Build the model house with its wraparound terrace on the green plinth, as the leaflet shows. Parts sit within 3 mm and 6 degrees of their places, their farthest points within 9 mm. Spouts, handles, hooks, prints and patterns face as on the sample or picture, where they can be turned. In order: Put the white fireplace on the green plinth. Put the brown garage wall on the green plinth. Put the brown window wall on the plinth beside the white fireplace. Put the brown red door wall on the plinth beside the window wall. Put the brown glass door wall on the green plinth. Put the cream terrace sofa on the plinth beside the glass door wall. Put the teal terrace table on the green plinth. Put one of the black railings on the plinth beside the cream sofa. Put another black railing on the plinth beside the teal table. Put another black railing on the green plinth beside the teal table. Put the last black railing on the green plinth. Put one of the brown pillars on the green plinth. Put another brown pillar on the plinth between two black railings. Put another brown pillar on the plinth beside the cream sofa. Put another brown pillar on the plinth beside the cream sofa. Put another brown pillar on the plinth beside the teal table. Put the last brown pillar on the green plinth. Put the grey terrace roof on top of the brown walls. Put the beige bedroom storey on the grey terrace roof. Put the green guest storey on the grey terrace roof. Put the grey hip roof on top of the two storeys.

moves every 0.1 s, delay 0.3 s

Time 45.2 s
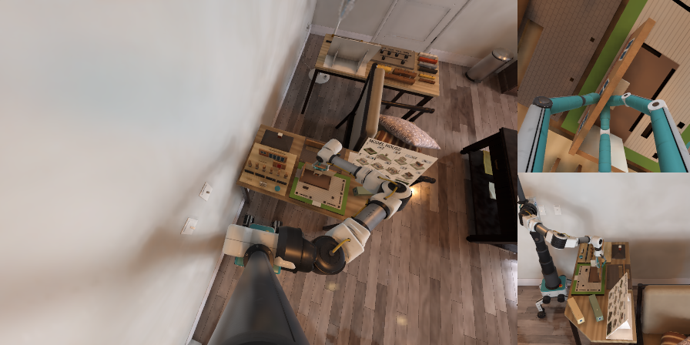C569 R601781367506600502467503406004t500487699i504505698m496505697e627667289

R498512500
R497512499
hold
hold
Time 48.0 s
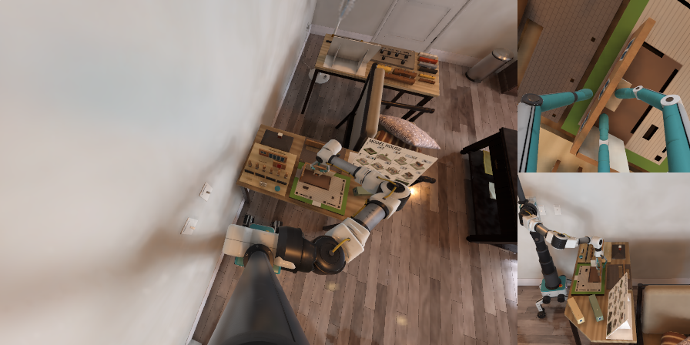C569 R600781367506600502467504406040t500474699i523513699m477514700e627667288

R480489502501525501500t500503499i496497499m505497499
R474493504502533501500t500510497i487493496m513492496
R470495504502539501500t500501500i498499500m502499500
R469496505502542501500t500506499i493496498m507496498
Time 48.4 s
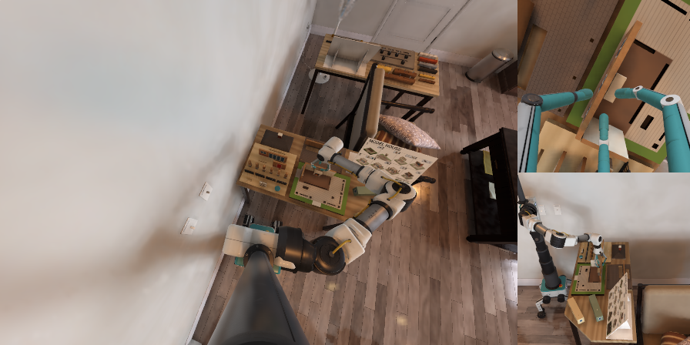C569 R599774367505600502458504409037t500475699i522512699m478512699e628664288

R468497505502543502500t500496502i506503502m494504502e491505512
R468498504501543502500e490504513
R468498504501543502500
R468498504501543501500
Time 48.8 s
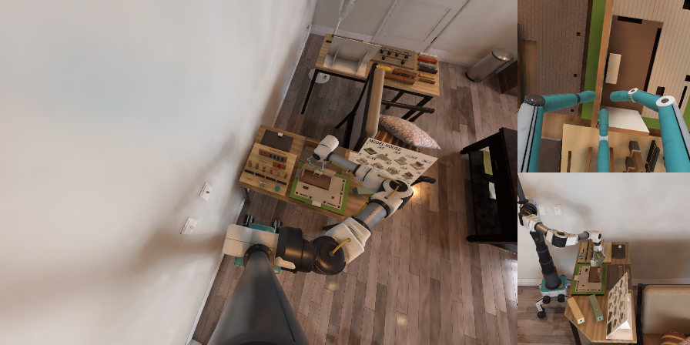C569 R590773369505600502426505433020t500482698i513508697m487508697e625666292

R468498505501543501500
R468498505502543501500
R468498505502543501500
R468498504501543501500e488507512
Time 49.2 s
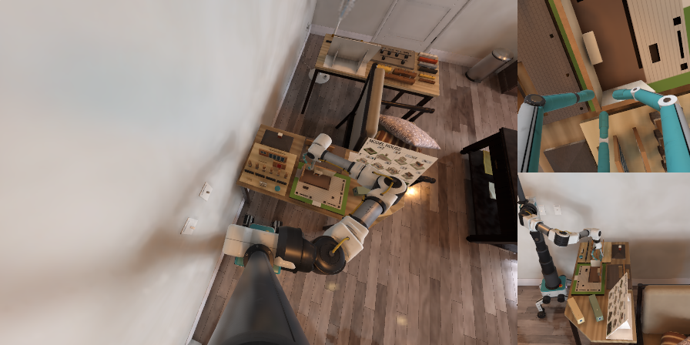C569 R580773370504600501402504478033t500477699i520511699m480512699e622668296

R467498504501543501500e486507514
R468498505501544501500e487507512
R468498505501544501500e486507513
R468498505501544501500
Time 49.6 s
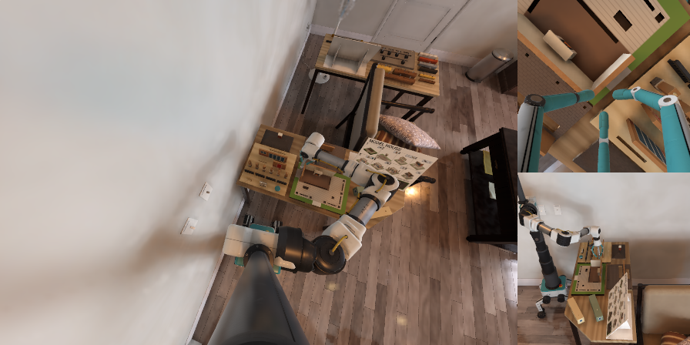C569 R571773372503600501402503518033t500477699i520511699m480512699e618670300

R468498505501543501500
R468498504501543501500
R468499504501543501500
R468498504501543501500
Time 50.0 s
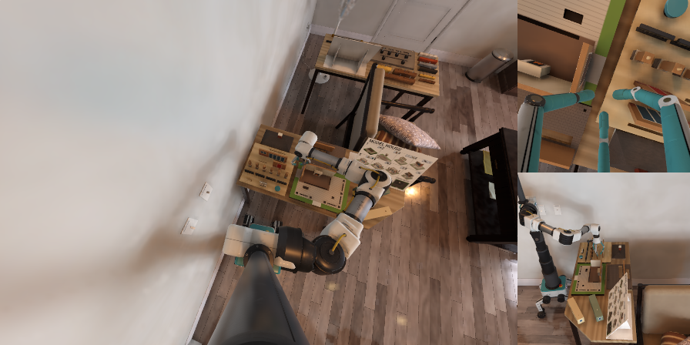C569 R562772373503600501420502560033t500477699i520511699m480512699e613672304

R468498505501543501500
R468499504501543501500e483509511
R469499505501542501500e483508511
R470501504500540501500e483508510
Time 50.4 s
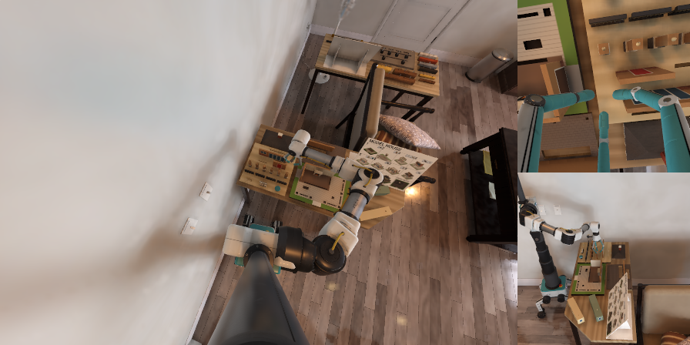C569 R552772375502600500455500589033t500477699i520511699m480512699e608676308

R471503504500539501500e483511509
R473505503500536501500e483513508
R477508503500530501500e485513506
R483510502500523500500e488512504
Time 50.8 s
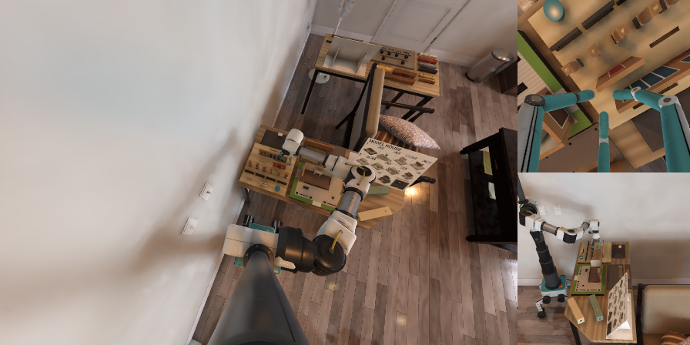C569 R542773376501600500503500600033t500477699i520511699m480512699e603679311

R489509501500514500500e492508502
hold
R497501500501503500500
R499500499
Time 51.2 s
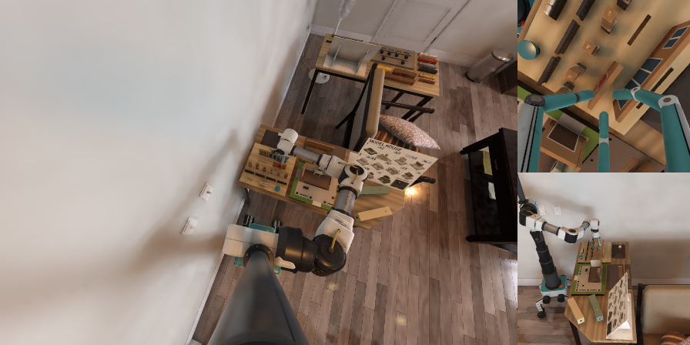C569 R537775377500600500529500596033t500477699i520511699m480512699e598682313

hold
hold
hold
hold
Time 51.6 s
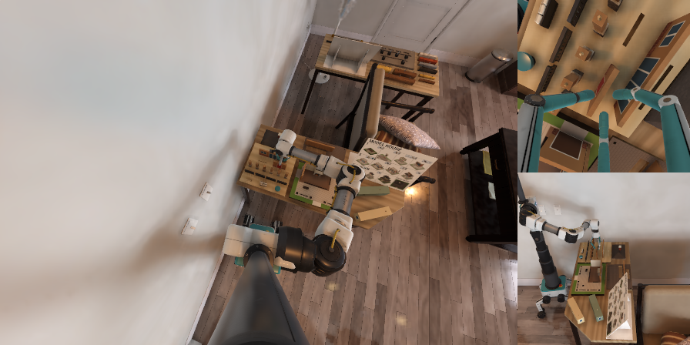C569 R536776377500600500533500594033t500477699i520511699m480512699e598683313

R499507499
R499516499
R500524499
R499525500t500502500i499499500m502499500
R499519499t500508500i494497500m507496500
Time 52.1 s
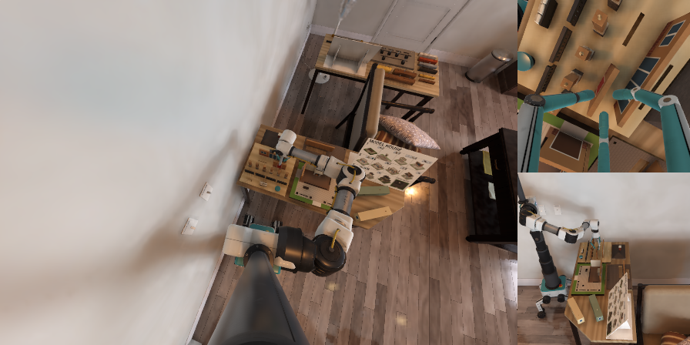C569 R536778377500600500533500594033t500477699i520511699m480512699e598684313

R499510498t500501500i499500500m501499500
Rt500506498i492496498m508495498
Rt500502500i499499500m501499500
Rt500503501i498499501m503498501
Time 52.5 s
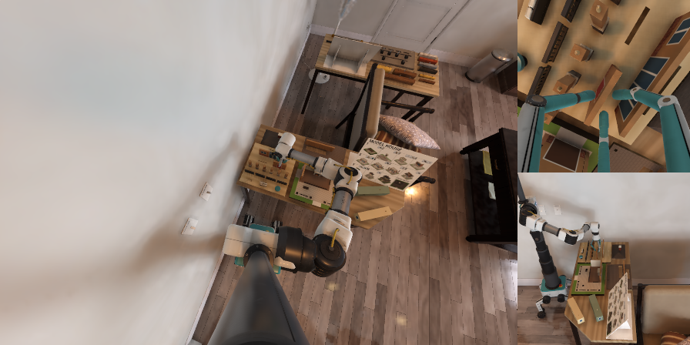C569 R536785377500600500533500594024t500482699i516509699m484509699e596687312

R498499499t500502501i499499501m502499501
Rt500504500i497498500m504498500
Rt500505500i496498500
Rt500500499m500499500
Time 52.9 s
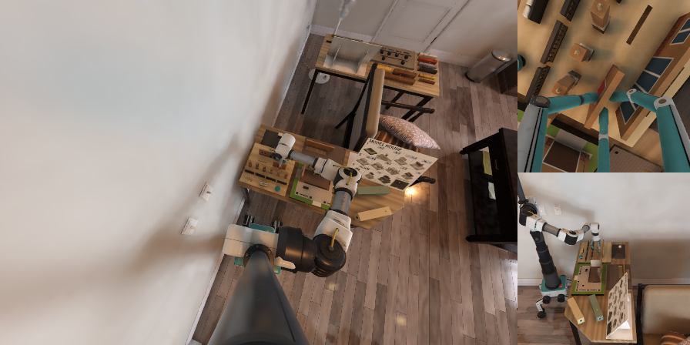C569 R536785377500600500533500594018t500485700i514508699m487507699e597688312

Rt500506497i494496497m507495497
Rt500514495i486490494m517489493
Rt500521492i479486489m524485488
Rt500521492i483486491m518485491
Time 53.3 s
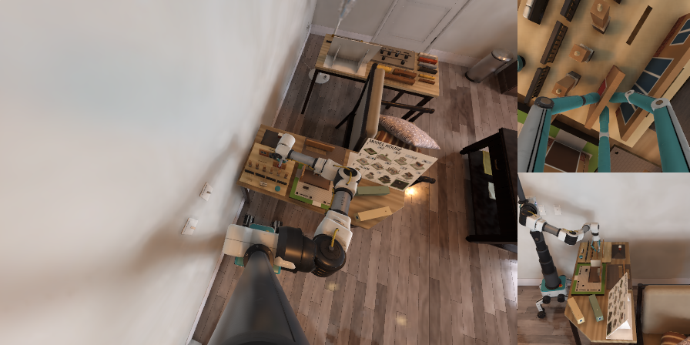C569 R536785377500600500533500594014t500486699i510507699m489507700e597688312

R499498499t500521492m515485492
R499493499t500520493i485486492m514485492
R499486499m514484492
R499473500t500519493i486485492m513484492
R499462500e509480502
